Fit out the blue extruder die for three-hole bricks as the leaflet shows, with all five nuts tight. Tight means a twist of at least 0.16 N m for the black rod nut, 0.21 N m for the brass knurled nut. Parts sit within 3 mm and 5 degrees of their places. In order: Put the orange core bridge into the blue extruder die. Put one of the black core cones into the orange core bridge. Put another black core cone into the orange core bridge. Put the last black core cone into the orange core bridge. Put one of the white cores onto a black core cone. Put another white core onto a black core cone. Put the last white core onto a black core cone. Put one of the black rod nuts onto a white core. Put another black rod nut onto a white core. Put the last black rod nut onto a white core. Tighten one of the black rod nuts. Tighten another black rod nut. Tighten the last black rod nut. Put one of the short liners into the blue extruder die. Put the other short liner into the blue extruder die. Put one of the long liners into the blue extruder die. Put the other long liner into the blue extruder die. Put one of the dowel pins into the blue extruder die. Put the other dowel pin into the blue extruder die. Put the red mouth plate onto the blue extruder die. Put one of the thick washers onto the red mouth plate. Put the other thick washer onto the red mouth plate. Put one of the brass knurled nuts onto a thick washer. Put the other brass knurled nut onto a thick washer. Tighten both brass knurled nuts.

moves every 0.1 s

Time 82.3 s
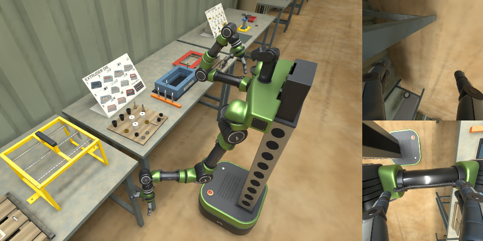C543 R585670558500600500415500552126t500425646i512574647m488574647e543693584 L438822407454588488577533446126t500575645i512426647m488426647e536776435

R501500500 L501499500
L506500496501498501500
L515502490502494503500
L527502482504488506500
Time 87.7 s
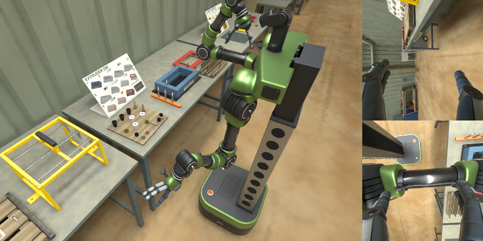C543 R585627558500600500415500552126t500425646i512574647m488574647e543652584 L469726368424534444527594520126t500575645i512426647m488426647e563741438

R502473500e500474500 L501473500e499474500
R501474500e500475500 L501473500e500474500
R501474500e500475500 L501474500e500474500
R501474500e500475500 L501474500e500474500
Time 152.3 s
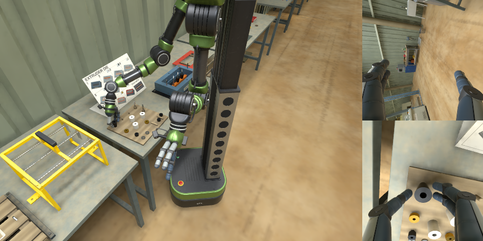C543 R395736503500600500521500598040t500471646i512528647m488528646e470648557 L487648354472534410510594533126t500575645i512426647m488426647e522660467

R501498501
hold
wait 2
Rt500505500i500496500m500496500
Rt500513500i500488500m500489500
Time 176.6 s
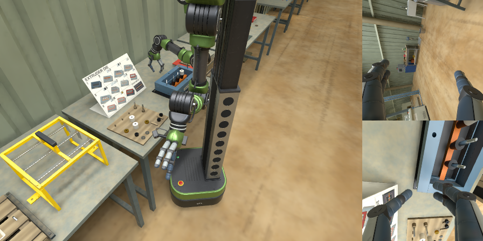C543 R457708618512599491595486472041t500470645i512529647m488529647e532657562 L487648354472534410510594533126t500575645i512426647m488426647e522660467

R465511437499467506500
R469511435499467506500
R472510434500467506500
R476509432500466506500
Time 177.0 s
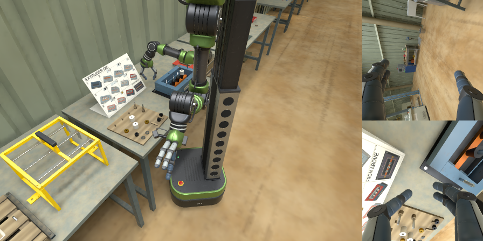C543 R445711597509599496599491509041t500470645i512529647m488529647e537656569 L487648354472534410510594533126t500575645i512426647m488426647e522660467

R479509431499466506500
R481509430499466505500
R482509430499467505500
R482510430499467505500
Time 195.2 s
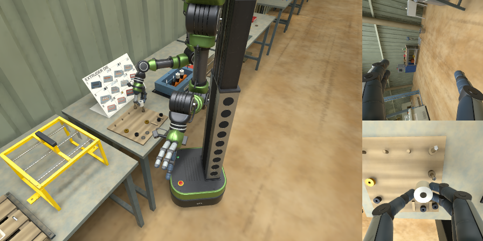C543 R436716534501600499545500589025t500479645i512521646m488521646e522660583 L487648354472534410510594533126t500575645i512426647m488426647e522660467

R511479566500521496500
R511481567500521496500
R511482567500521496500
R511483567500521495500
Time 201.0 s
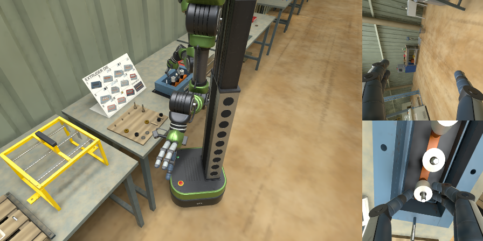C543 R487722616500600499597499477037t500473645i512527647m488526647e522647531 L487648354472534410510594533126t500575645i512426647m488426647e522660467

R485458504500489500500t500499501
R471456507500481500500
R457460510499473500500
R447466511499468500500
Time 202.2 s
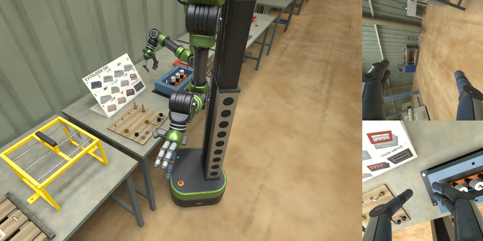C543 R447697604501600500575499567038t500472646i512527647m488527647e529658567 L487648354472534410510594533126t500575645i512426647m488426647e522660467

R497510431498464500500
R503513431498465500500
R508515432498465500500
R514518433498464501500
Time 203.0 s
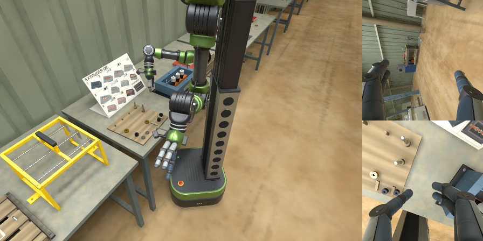C543 R451707559501600502501498600038t500472646i512527647m488527647e536657580 L487648354472534410510594533126t500575645i512426647m488426647e522660467

R527529446498464500500
R527532451498464500500
R528535456498464500500
R528536461498466500500
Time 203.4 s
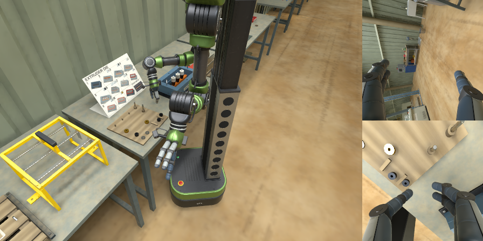C543 R459716540500600501460499592038t500472646i512527647m488527647e532658587 L487648354472534410510594533126t500575645i512426647m488426647e522660467

R526535466499468500500
R522532474499473500500
R515529483499479499500
R509521491499487499500
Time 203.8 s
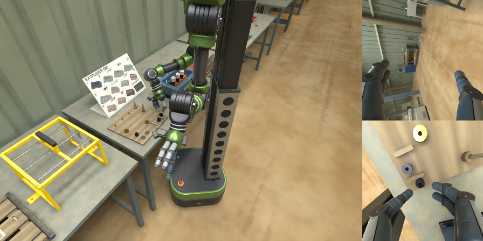C543 R467729529500600501429499570038t500472646i512527647m488527647e526659587 L487648354472534410510594533126t500575645i512426647m488426647e522660467

R504512497499493499500
hold
hold
hold
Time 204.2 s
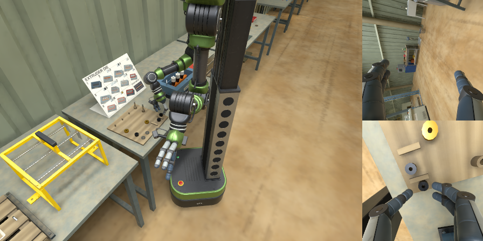C543 R468732528501600500425500566038t500472646i512527647m488527647e524659587 L487648354472534410510594533126t500575645i512426647m488426647e522660467

R501500501
R501502501t500501500m500499500
R501509501500500501500t500505498i500497499m500497499
R501517501t500503500i500497500m500497500
R501521501t500505499i500496499m500496499
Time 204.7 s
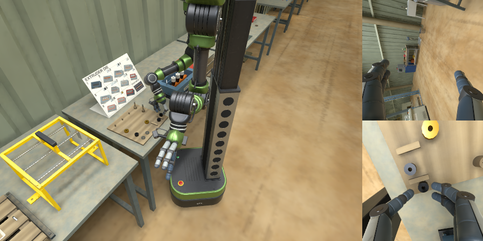C543 R468735528500600500425500566033t500475645i512525646m488525646e524659587 L487648354472534410510594533126t500575645i512426647m488426647e522660467

R501521501t500500501i500499500m500499500
R501514501
hold
R501502500
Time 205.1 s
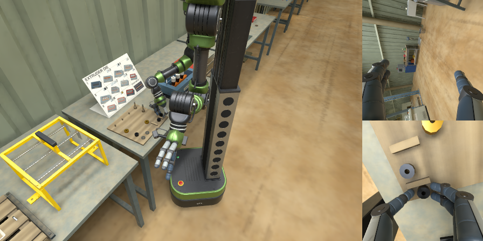C543 R468740528500600500425500566031t500475646i512524646m488523646e523659586 L487648354472534410510594533126t500575645i512426647m488426647e522660467

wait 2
Rt500499500
Rt500505500i500493501m500493501
Ri500489501m500490501
Rt500505500i500497500m500494500
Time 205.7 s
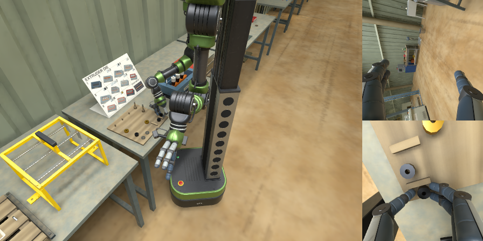C543 R468740528500600500425500566024t500478646i512521647m488519647e523659586 L487648354472534410510594533126t500575645i512426647m488426647e522660467

Rt500506499i500502499m500494499
Rt500505500i500503499
Rt500502499i500496499m500498499
Rt500505498i500490498m500495498
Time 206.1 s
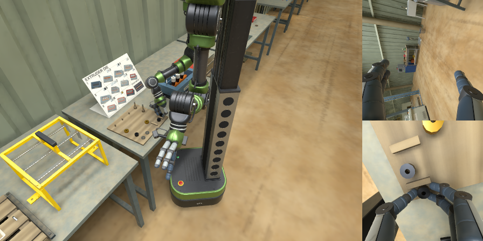C543 R469740528500600500425500566019t500482646i512522647m488516647e523659586 L487648354472534410510594533126t500575645i512426647m488426647e522660467

Rt500510496i500487497m500490497
Rt500510496i500490497m500490496
Rt500511495i500491497m500490496
Rt500510496
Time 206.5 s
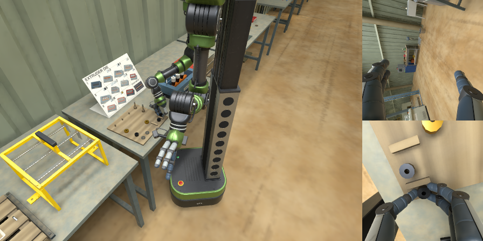C543 R468740528500600500425500566015t500484644i512518646m488515646e523659586 L487648354472534410510594533126t500575645i512426647m488426647e522660467

Rt500510496i500491497m500490496
Rm500489496
hold
R500498500
R498488500499501501500
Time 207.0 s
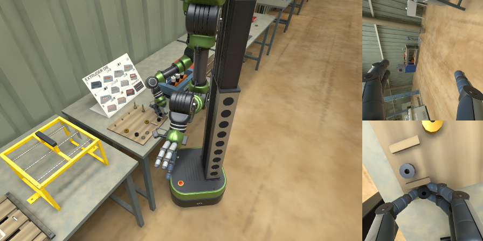C543 R468740528500600500425500566015t500484644i512518646m488515646e523659586 L487648354472534410510594533126t500575645i512426647m488426647e522660467

R494477501500505502500
R483469507500514504500
R472467515501523505500t500506498i500494498m500492497
R462470524501530506500
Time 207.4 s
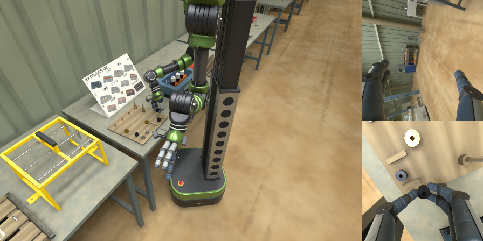C543 R462730530496600501437497578015t500484644i512518646m488515646e526659587 L487648354472534410510594533126t500575645i512426647m488426647e522660467

R458475531501533506500
R458480537501535506500t500508497i500493498m500491497
R460483542502535506500t500509497i500492498m500490497
R462485547502535506500t500510496i500491497m500489496
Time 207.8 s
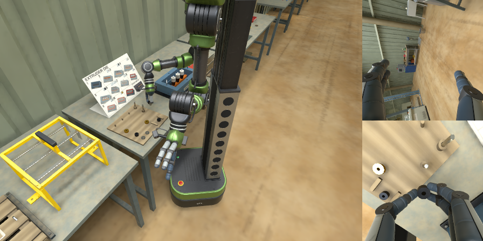C543 R448723543491599505473493596015t500484644i512517646m488514646e529658585 L487648354472534410510594533126t500575645i512426647m488426647e522660467

R465486551502535506500
R469486554502535506500
R473487558502535505500
R477487560502536505500
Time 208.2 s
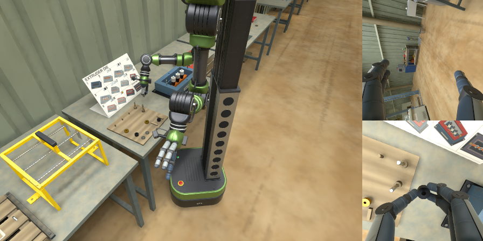C543 R437719561488599511514491599015t500484644i512517646m488514646e532658581 L487648354472534410510594533126t500575645i512426647m488426647e522660467

R482488563502536504500
R487487565501536504500
R492487566501535504500
R498486567501535504500
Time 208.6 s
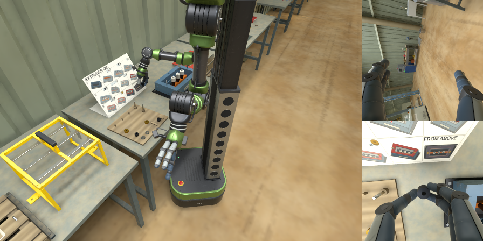C543 R433715583490598516553492584015t500484644i512517646m488514646e533658575 L487648354472534410510594533126t500575645i512426647m488426647e522660467

R503485566501536503500
R510484566501536503500
R516483564501536502500
R523481562500536502500
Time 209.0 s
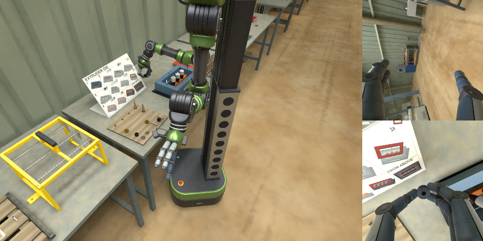C543 R436709605494598519583494556015t500484644i512517646m488514646e533657570 L487648354472534410510594533126t500575645i512426647m488426647e522660467

R528480559499536501500
R533478555498536501500
R537478552498535501500
R540478549498535501500
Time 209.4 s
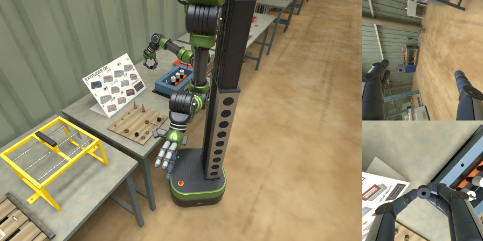C543 R447702623500599517598497518015t500484644i512517646m488514646e531657563 L487648354472534410510594533126t500575645i512426647m488426647e522660467

R543477546498535501500
R546477542498536501500
R549477537497536501500
R551478533497536501500
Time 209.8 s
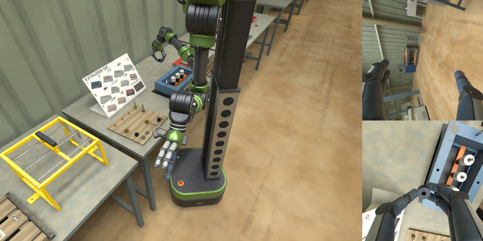C543 R463694636504599512597499477015t500484644i512517646m488514646e528657558 L487648354472534410510594533126t500575645i512426647m488426647e522660467

R553478529497535502500
R554478524498535502500
R555478520498535502500
R555479515497536502500
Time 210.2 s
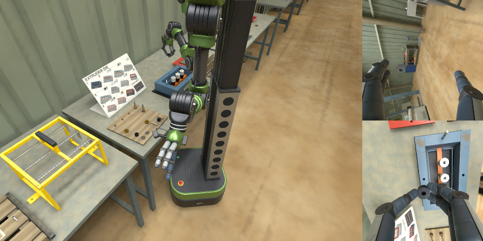C543 R481687644504600507580501440015t500484644i512517646m488514646e522656553 L487648354472534410510594533126t500575645i512426647m488426647e522660467

R555480511497536503500
R554481505497536503500
R552484500497534503500
R542500494497528502500
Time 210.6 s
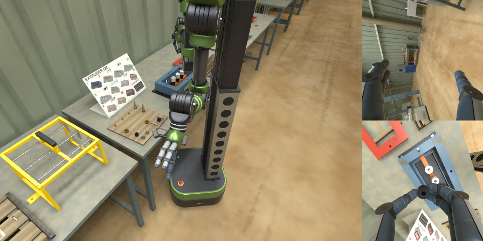C543 R498681645501600502550501413015t500484644i512517646m488514646e516655549 L487648354472534410510594533126t500575645i512426647m488426647e522660467

R531520491496520502500
R517543493497512501500
R508557497t500508498i500493498m500490496
R503561499t500509497
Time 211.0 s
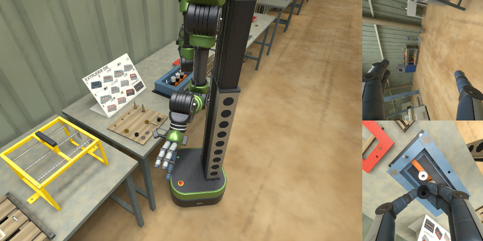C543 R504695643500600499537499407015t500483645i512517646m488514646e513653543 L487648354472534410510594533126t500575645i512426647m488426647e522660467

R502558500501500499500t500510497i500492498m500489496
R502547500
R501536500i500492497
R501522500
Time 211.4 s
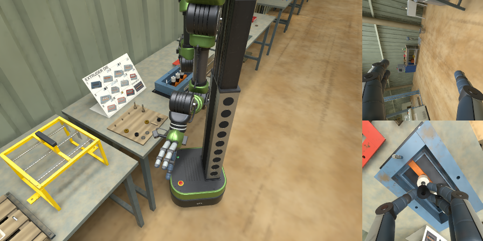C543 R504710643500600500537500407015t500483645i512517646m488514646e513652541 L487648354472534410510594533126t500575645i512426647m488426647e522660467

hold
Rt500507498i500496499m500493497
hold
hold
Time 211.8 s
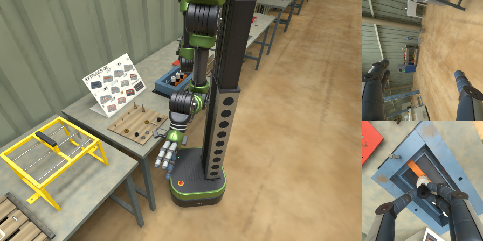C543 R504712643500600500537500407015t500483645i512517646m488514646e513652541 L487648354472534410510594533126t500575645i512426647m488426647e522660467

Ri500495498
hold
hold
R500501501
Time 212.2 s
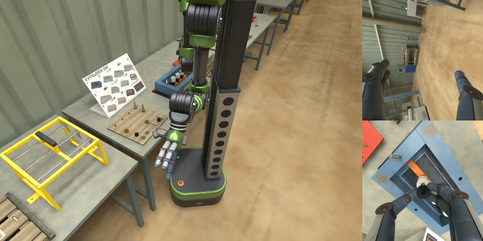C543 R504712643500600500537500407015t500483645i512517646m488514646e513652541 L487648354472534410510594533126t500575645i512426647m488426647e522660467

R500503500500500499500
R500505500
R500506500499500499500
R500506501
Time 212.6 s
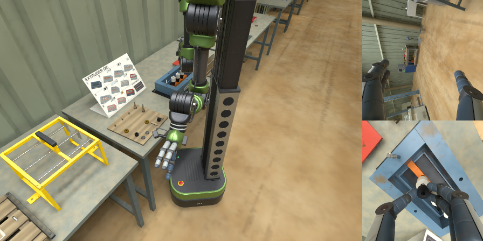C543 R504713643502600500537499407015t500483645i512517646m488514646e513652541 L487648354472534410510594533126t500575645i512426647m488426647e522660467

R500506501
R500506501
R500507500
R501507500
